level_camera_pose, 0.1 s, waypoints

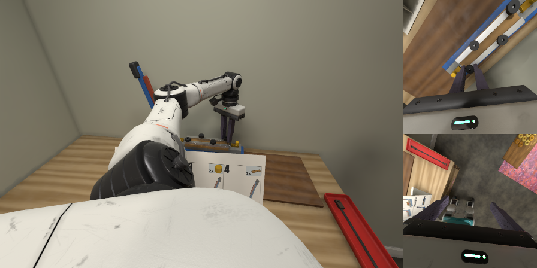R 372 108 -94, 0 100 0, 18 0 -98, 128. L 114 448 682, 0 100 0, -69 0 72, 24. Base. Head 80 32. Camera 568, 0 53 85, 100 0 0
R593527226500600500518500402128 L528612421500600500431500572024 B500500500 E500500

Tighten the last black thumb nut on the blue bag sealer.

L528612420500600500467500594013 E498499
